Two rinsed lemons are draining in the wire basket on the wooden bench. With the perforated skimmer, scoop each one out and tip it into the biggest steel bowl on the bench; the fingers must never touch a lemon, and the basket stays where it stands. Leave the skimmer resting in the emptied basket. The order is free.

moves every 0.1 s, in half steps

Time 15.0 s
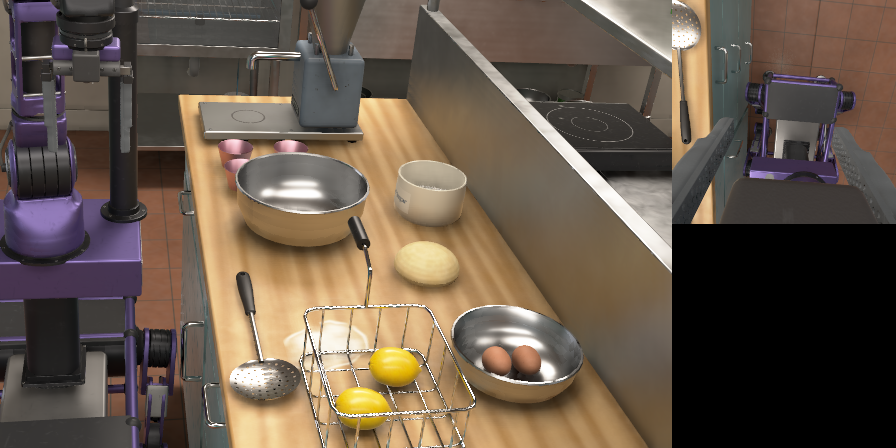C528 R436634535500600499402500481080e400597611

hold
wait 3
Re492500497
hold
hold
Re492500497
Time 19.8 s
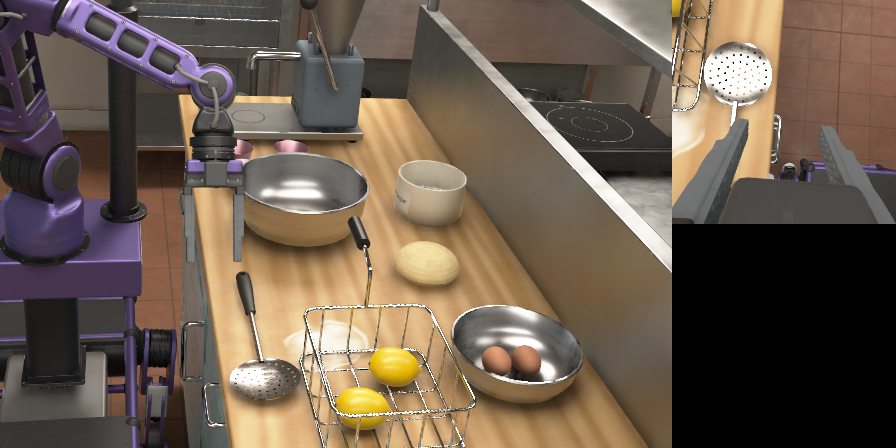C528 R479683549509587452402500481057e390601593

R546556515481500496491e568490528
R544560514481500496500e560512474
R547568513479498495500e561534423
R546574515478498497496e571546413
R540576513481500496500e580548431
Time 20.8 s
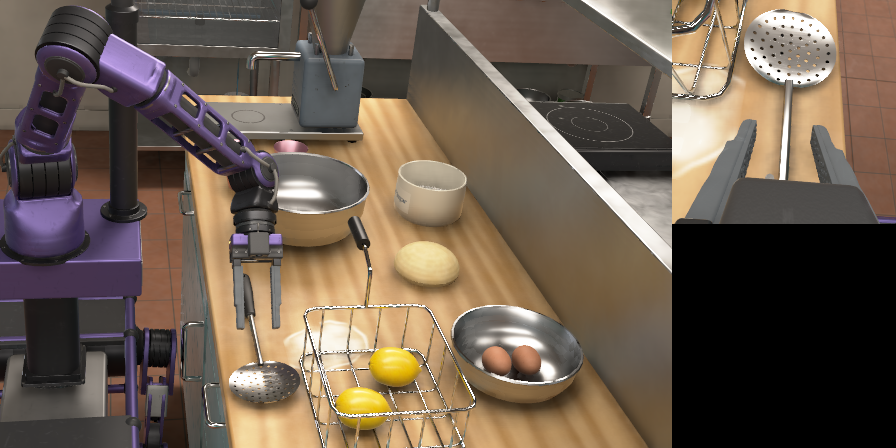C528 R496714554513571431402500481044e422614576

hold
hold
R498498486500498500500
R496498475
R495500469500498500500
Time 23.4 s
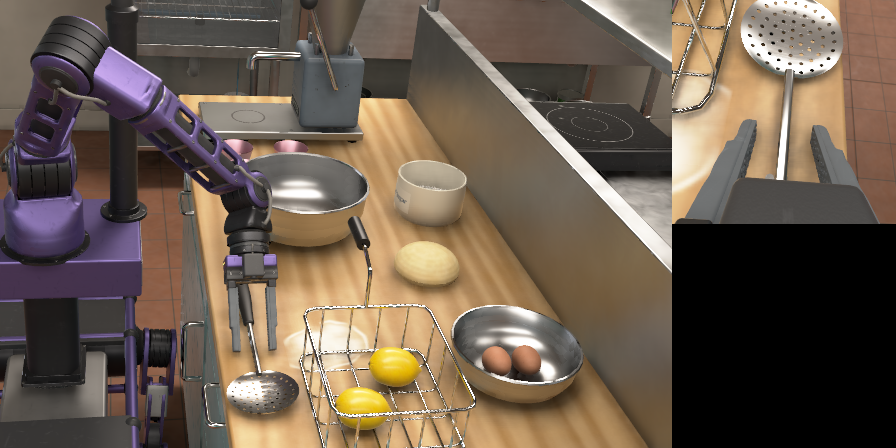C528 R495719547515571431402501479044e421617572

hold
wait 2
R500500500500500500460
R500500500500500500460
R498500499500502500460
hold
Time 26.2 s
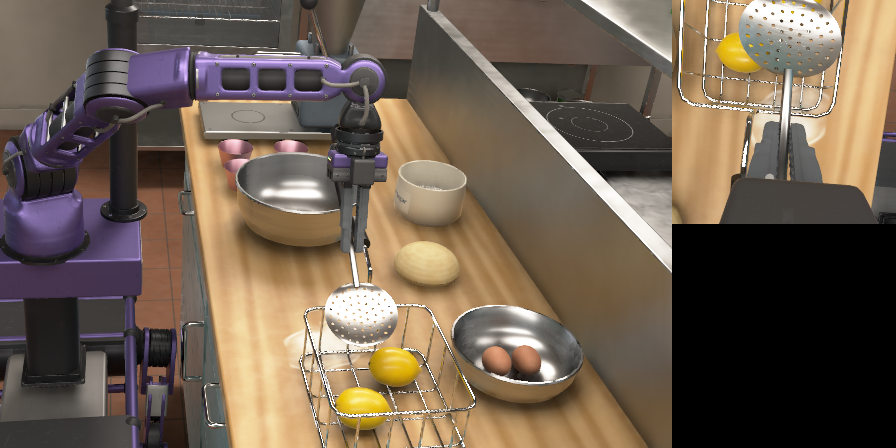C528 R528674552505597476402500480008e438626572

hold
hold
R498510499504500501500
R500522497509500501500
R498532496513498502500
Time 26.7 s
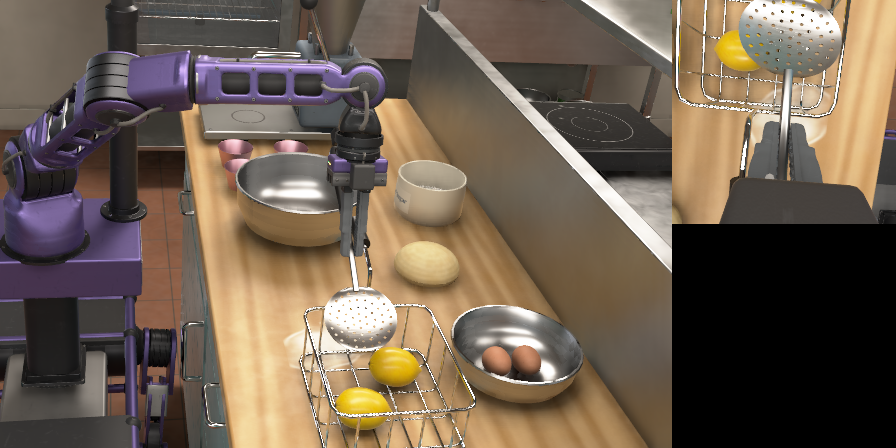C528 R528676552504598479402500480008e438628571

R498540496518496503500
R498542496518498503500
R502542494515502503500
R503538485509504501500
R505538479504504501500e510528482
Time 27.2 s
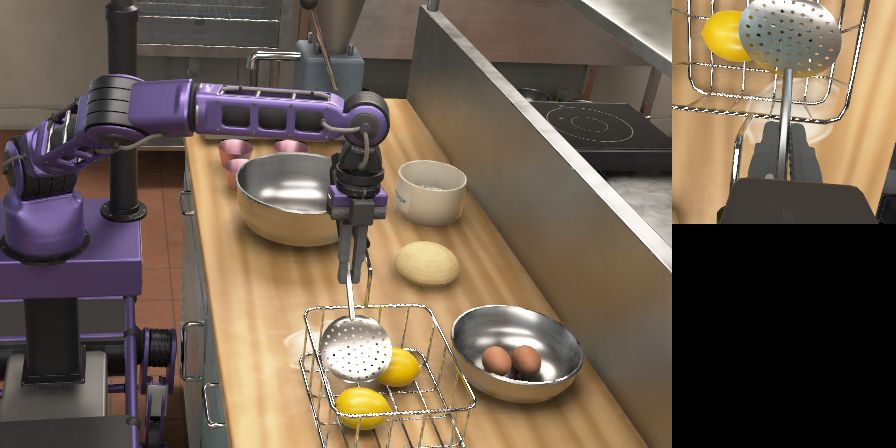C528 R528687550502600492402500480008e440634566

R504536476497502500500
R506536475491500499500
R504536476485500497500
R502536477483500496500
R503532478482500497500
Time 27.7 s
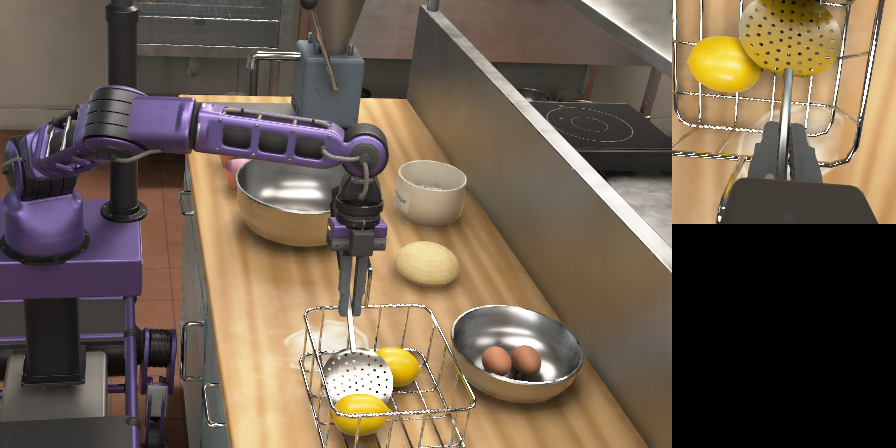C528 R529697543503598483402500481008e440637563

R504526476482500497500
R506520475485500497500
R503514471488500496500
R506512467490500498500
R507508466491500499500e506514492
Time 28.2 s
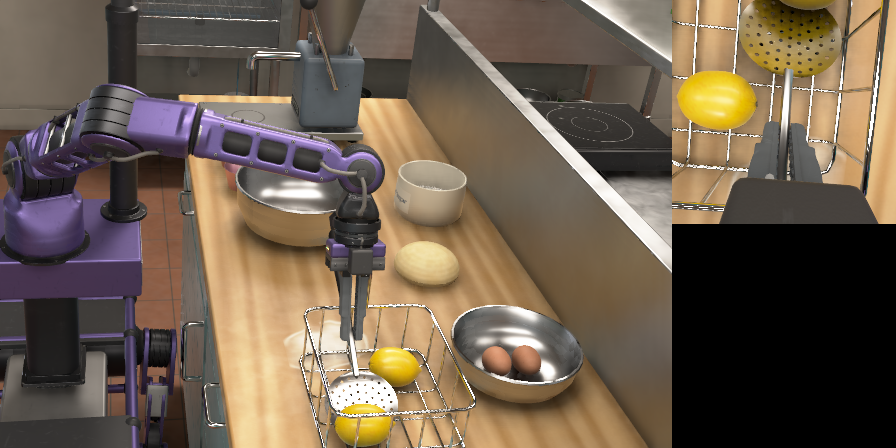C528 R531703536506595470402500481008e440637563

R507506466493500500500
R505506465494500498500
R506506470494498498500
R504504473496500499500
R502496487493500500500
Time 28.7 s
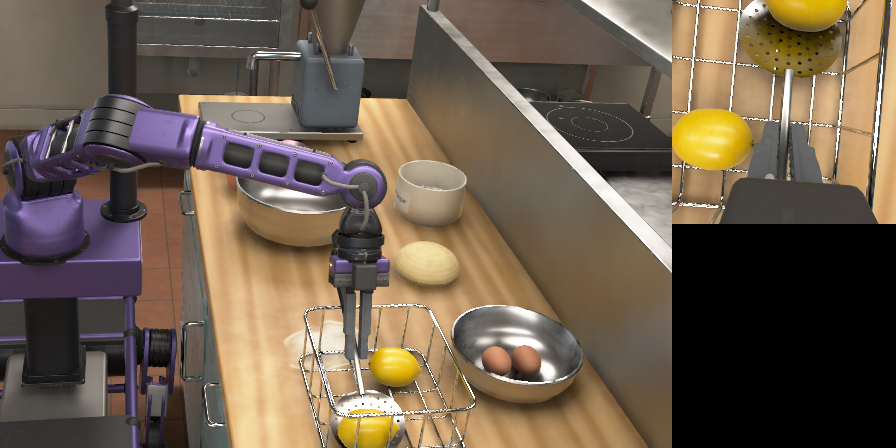C528 R532704527507594465402500481008e441640562

R500486497490500498500
R498476506485500497500
R497472508485500497500
R498470513482500497500
R497468515478500497500
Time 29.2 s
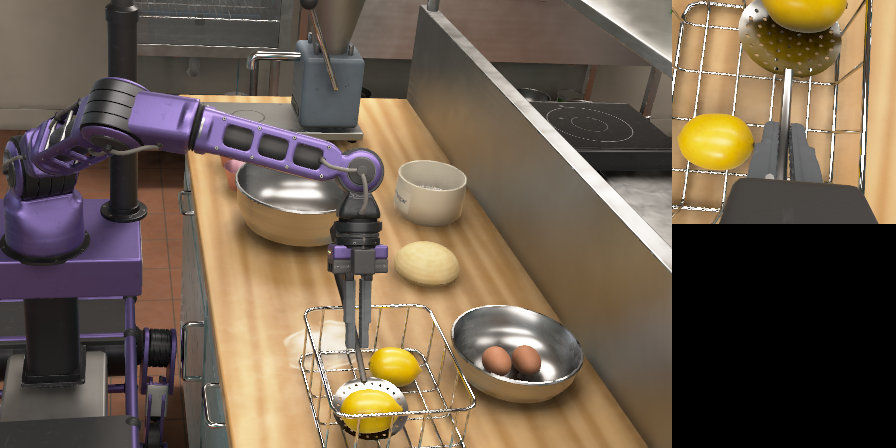C528 R532699529509588454402500481008e439634565

R498466513476500496500
R499466509476500496500
R499470504478500497500e495480518
R499472504482500497500
R498476499487500498500
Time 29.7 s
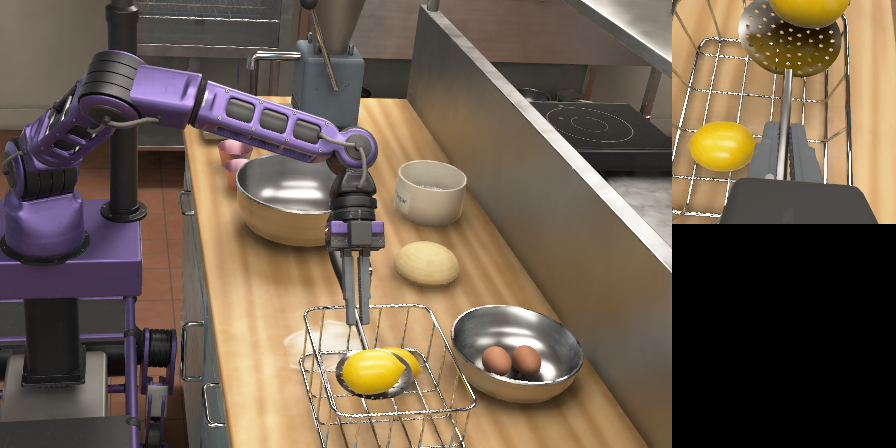C528 R532691531512577438402500481008e437627571

R500480500491500499500
R500488500
hold
hold
hold
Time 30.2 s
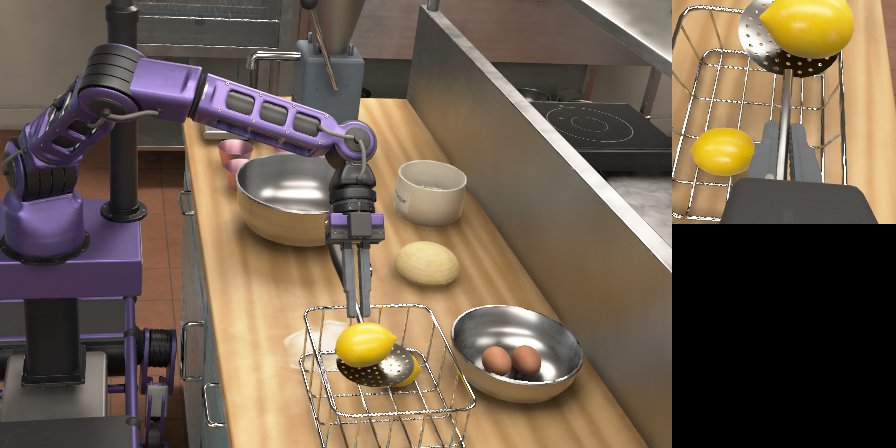C528 R532688531513575435402500481008e437625572

R494488505500494500500
R486478512498486499500
R475472522498476499500
R467474530500466500500
R455476532500458500500e404452511
